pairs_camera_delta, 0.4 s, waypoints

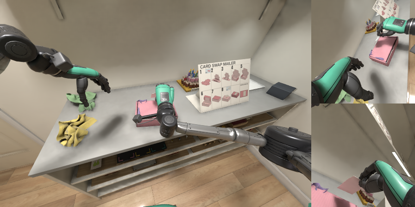R 18 -53 517, -3 -11 99, -1 -99 -11, 0, tips 15 41 124, 21 51 125, 4 54 125, -13 47 121, -27 51 109. L -223 -28 401, -1 76 65, -44 58 -68, 83, tips 15 2 124, 21 -95 125, 4 -96 125, -13 -98 122, -28 -99 105. Base. Head -6 33. Camera 491, 1 -75 -66

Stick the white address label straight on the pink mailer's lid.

R: position x=-18 y=+4 z=+17 rotation rx=+0.2 ry=+0.2 rz=+0.2 thumb thumb_x=+1 thumb_y=+11 thumb_z=-3 index index_x=-2 index_y=-7 index_z=-3 middle middle_x=+0 middle_y=-3 middle_z=-1 ring ring_x=+0 ring_y=+0 ring_z=+0 little little_x=+0 little_y=+1 little_z=+0 | L: position x=+39 y=-2 z=+64 rotation rx=+0.6 ry=+13.7 rz=+11.3 grip=-17 thumb thumb_x=+0 thumb_y=-10 thumb_z=+0 index index_x=+0 index_y=+8 index_z=+0 middle middle_x=+0 middle_y=+8 middle_z=+0 ring ring_x=+0 ring_y=+7 ring_z=+0 little little_x=+0 little_y=+5 little_z=+3 | base forward=+0 left=+0 turn_left=+0.0 | head pan=+0.1 tilt=+0.0
